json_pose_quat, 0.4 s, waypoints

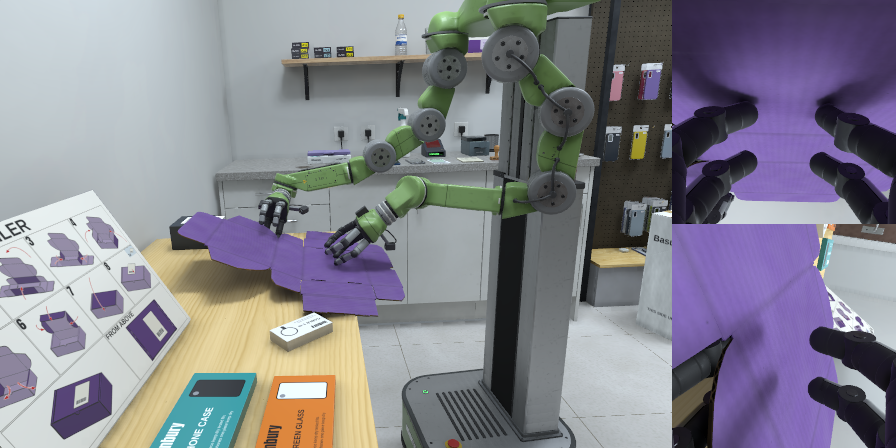R 630 -11 78, 23 92 -30, -11 33 94, 40, tips 19 -32 145, 18 24 144, -18 24 144, -18 -24 144. L 466 88 34, 81 -7 -58, 8 100 -1, 35, tips 18 27 147, 18 -24 146, -18 -26 147, -18 26 147. Base. Camera 590 1178 404, -12 -96 -26, -99 13 -4
{"right": {"position": [0.630, -0.011, 0.078], "rotation": [0.125, 0.023, 0.807, 0.577], "gripper": 0.040, "thumb": [0.019, -0.032, 0.145], "index": [0.018, 0.024, 0.144], "middle": [-0.018, 0.024, 0.144], "ring": [-0.018, -0.024, 0.144]}, "left": {"position": [0.466, 0.088, 0.034], "rotation": [0.458, 0.033, 0.888, -0.021], "gripper": 0.035, "thumb": [0.018, 0.027, 0.147], "index": [0.018, -0.024, 0.146], "middle": [-0.018, -0.026, 0.147], "ring": [-0.018, 0.026, 0.147]}, "base": [0.000, 0.000, 0.000]}

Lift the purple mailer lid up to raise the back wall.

{"right": {"position": [0.599, -0.010, 0.098], "rotation": [0.209, -0.087, 0.778, 0.585], "gripper": 0.046, "thumb": [0.019, -0.034, 0.147], "index": [0.018, 0.031, 0.147], "middle": [-0.018, 0.036, 0.147], "ring": [-0.018, -0.039, 0.148]}, "left": {"position": [0.465, 0.089, 0.014], "rotation": [0.455, 0.034, 0.890, -0.019], "gripper": 0.037, "thumb": [0.019, 0.026, 0.147], "index": [0.018, -0.027, 0.147], "middle": [-0.018, -0.025, 0.147]}}
